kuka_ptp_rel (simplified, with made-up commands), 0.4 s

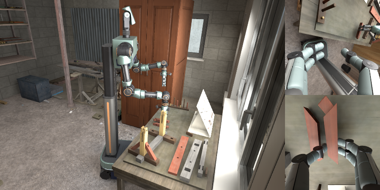R joints 1 -1 88 -1 -89 -73, 423 -232 59, 0 0 -100, 28 96 0, 18, tips 0 -18 145, 12 17 146, -12 17 146. L joints 1 26 107 63 -98 101, 421 213 234, 2 -59 -81, -9 -81 59, 38, tips 0 28 145, 12 -28 147, -12 -27 147. Torso joints 879. Base. Camera 329 -1660 915, -7 91 -40, 100 8 3

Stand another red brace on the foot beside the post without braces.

R: PTP_REL {A1 -0.30, A2 -0.08, A3 6.72, A4 -0.08, A5 -6.43, A6 -0.08}
R: GRIP(2.8)
L: GRIP(38.4)
